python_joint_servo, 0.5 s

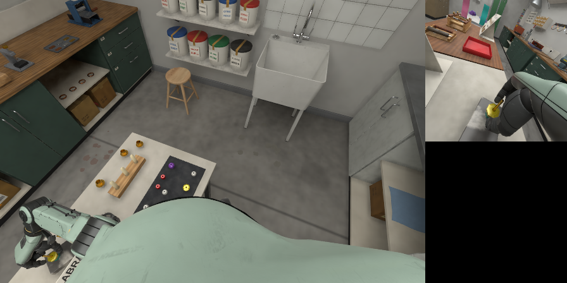R joints -53 39 37 39 -68 -69, 350 578 70, -15 -6 -99, -38 92 0, 24, tips 19 25 149, 20 86 150, 8 52 89, -13 48 79. Torso joints 841. Base. Camera 98 -23 953, 53 -18 -83, -32 -95 0
arm.servo_j([-0.921, 0.685, 0.652, 0.683, -1.190, -1.206])
arm.gripper.move(0.024)
arm.move_thumb(0.019, 0.025, 0.149)
arm.move_index(0.020, 0.086, 0.150)
arm.move_middle(0.008, 0.052, 0.089)
arm.move_ring(-0.013, 0.048, 0.079)
torso.move(0.841)
base.move(0.000, 0.000, 0.000)

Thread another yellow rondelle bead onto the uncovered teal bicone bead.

arm.servo_j([-0.921, 0.636, 0.861, 0.650, -1.315, -1.102])
arm.gripper.move(0.028)
arm.move_thumb(0.019, 0.023, 0.149)
arm.move_index(0.020, 0.089, 0.150)
arm.move_middle(0.008, 0.052, 0.090)
arm.move_ring(-0.013, 0.048, 0.080)
